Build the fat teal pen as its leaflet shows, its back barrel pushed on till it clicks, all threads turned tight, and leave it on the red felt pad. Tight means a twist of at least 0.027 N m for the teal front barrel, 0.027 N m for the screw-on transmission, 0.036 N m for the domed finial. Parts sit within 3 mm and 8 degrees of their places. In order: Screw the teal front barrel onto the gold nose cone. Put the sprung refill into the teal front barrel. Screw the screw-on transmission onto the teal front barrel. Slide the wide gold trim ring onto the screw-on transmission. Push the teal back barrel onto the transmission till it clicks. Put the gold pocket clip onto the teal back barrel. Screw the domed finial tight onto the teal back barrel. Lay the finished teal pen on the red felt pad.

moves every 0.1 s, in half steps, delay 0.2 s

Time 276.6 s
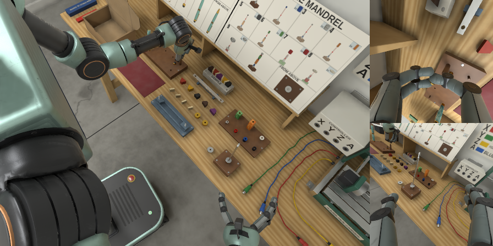C564 R554684279534536587590462480126t500425646i512574647m488574647e485614188 L510710440511590542441540430000t500505628i512496630m488495630e436650374

L471486514522556538500m500502499
L471488516522554538500
L471490516521554540500t500498499
L473492516519552539500
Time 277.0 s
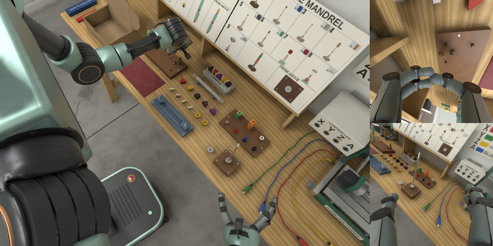C564 R554684279534536587590462480126t500425646i512574647m488574647e485614188 L504707443507585553410528467000t500505628i512496630m488495630e432652371

L473494516517552539500
L473494516519552541500
L475494516519550543500
L475496514517548545500
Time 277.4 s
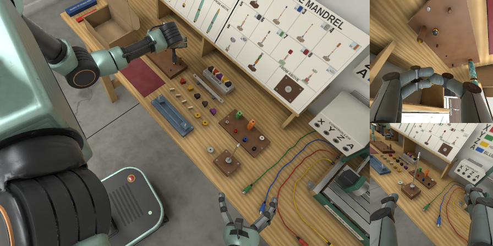C564 R554684279534536587590462480126t500425646i512574647m488574647e485614188 L498705447505578563401497511000t500505628i512496630m488495630e428653369

L475498516517548545500
L477500514517548547500
L479498515517546547500
L479500515517546549500
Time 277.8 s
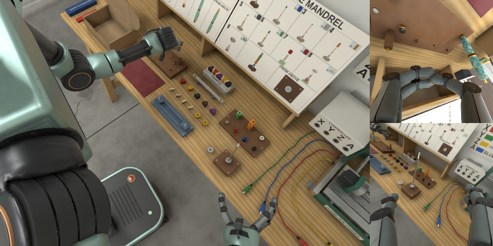C564 R554684279534536587590462480126t500425646i512574647m488574647e485614188 L494705450503571570414466538000t500505628i512496630m488495630e425654368

L481502515517546547500
L483504513517546549500
L483504513517544551500
L485504513517542551500
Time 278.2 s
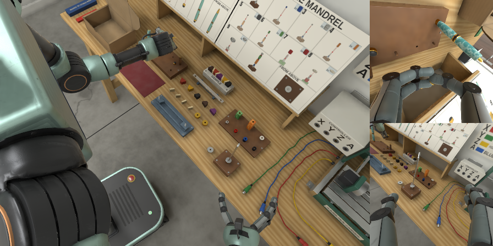C564 R554684279534536587590462480126t500425646i512574647m488574647e485614188 L490705454504562578454432557000t500505628i512496630m488495630e422655367

L485508511517540551500
L487508511516538553500
L489508511516538553500
L489510511516538555500
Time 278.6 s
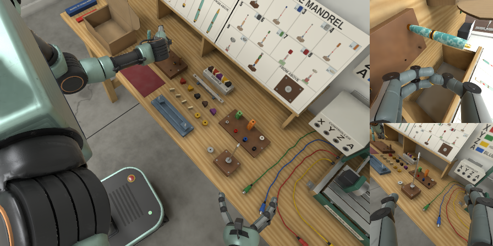C564 R554684279534536587590462480126t500425646i512574647m488574647e485614188 L488707456505555583494417556000t500505628i512496630m488495630e420656366

L491514509516538555500
L495514510516536555500
L495516508518534557500
L497518508518532555500
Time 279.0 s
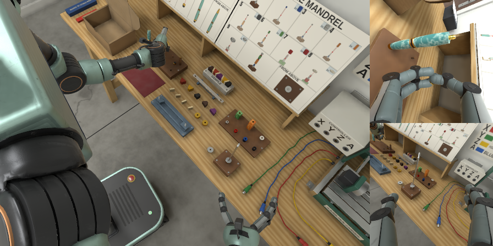C564 R554684279534536587590462480126t500425646i512574647m488574647e485614188 L487710458507546588548421537000t500505628i512496630m488495630e419656367

L500520506516532553500
L500516506513526543500
L500510506508518531500
L498504504505510516500
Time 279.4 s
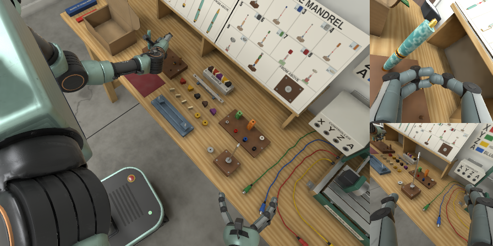C564 R554684279534536587590462480126t500425646i512574647m488574647e485614188 L487713460511540591577439518000t500505628i512496630m488495630e420655368

hold
hold
L498498500
hold
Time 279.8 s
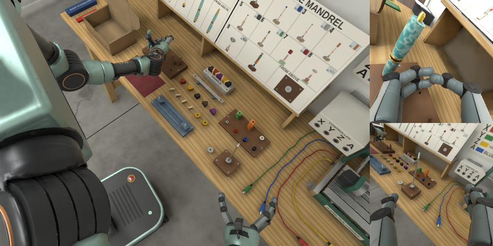C564 R554684279534536587590462480126t500425646i512574647m488574647e485614188 L487714460512539591582444513000t500505628i512496630m488495630e421655369

L502502498500498504500
L504506494502494506500
L507508492502494506500
L504506494502496504500
L500506498500498502500
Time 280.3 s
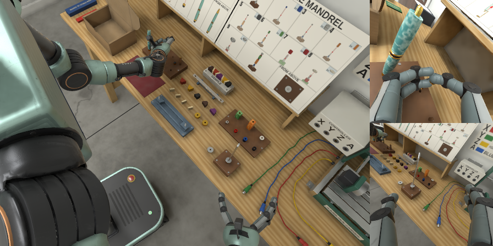C564 R554684279534536587590462480126t500425646i512574647m488574647e485614188 L489715459507538592584448515000t500505628i512496630m488495630e425654369

L498504500
hold
L496500500
hold
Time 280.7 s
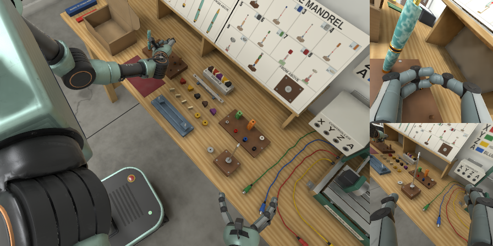C564 R554684279534536587590462480126t500425646i512574647m488574647e485614188 L489716459506538592584448516000t500505628i512496630m488495630e426654369

hold
L498500502
L498502502
L498502502
L498504502
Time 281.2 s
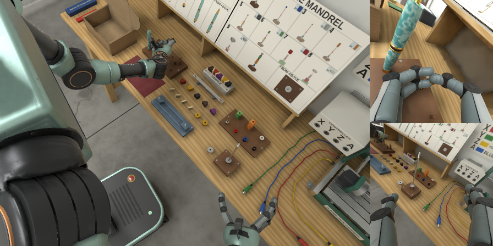C564 R554684279534536587590462480126t500425646i512574647m488574647e485614188 L489717459506538592584448516000t500505628i512496630m488495630e426654370

hold
L496504500
Lt500499500i500501500m500501500
hold
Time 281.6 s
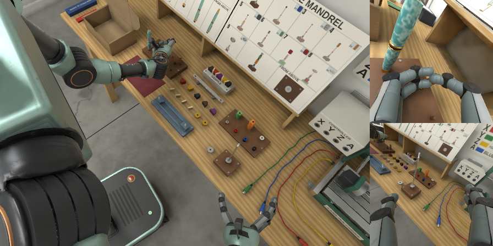C564 R554684279534536587590462480126t500425646i512574647m488574647e485614188 L489717459506538592584448516000t500505628i512496630m488495630e427653370

hold
L498500500t500499500
hold
L498502500
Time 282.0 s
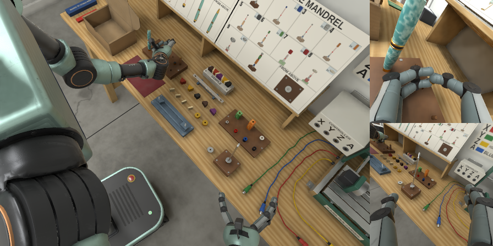C564 R554684279534536587590462480126t500425646i512574647m488574647e485614188 L489718459506538592584448516000t500506629i512496630m488495630e427653370

L498502500
L496504500
hold
L496502500
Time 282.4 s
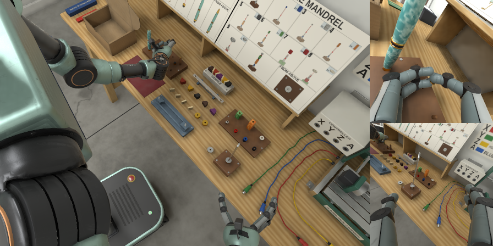C564 R554684279534536587590462480126t500425646i512574647m488574647e485614188 L489718459506538592584448516000t500506629i512496630m488495630e427653370

Lt500498499
hold
Lt500497498i500502499m500502499
Lt500498498m500501499
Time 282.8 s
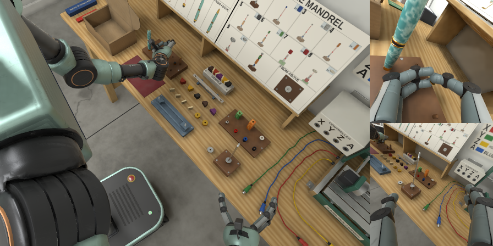C564 R554684279534536587590462480126t500425646i512574647m488574647e485614188 L489719459507538592584448516000t500506629i512496630m488496630e427653370

L498500500t500499500i500501500m500501500
L500500498t500501500i500499500m500499500
L502498498t500503500i500497500m500497500
L502498496t500501500i500499500m500499500
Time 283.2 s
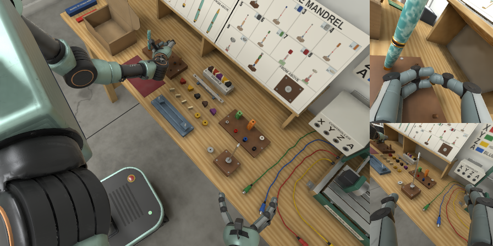C564 R554684279534536587590462480126t500425646i512574647m488574647e485614188 L489719458506538592584448516000t500506629i512496630m488495630e428653370

L502498496t500502500i500498500m500499500
L500498496t500504500i500496500m500496500
L500498496t500508500i500491500m500492500
L500498496
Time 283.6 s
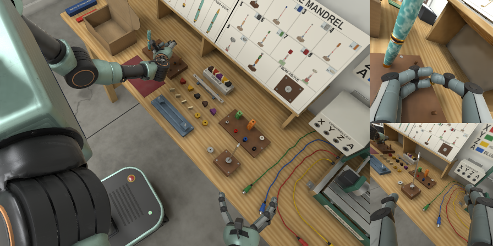C564 R554684279534536587590462480126t500425646i512574647m488574647e485614188 L490719457506538592584448516001t500510629i512492630m488492630e428653370

L500498496t500504501
L498498494
L495498492
L493498489
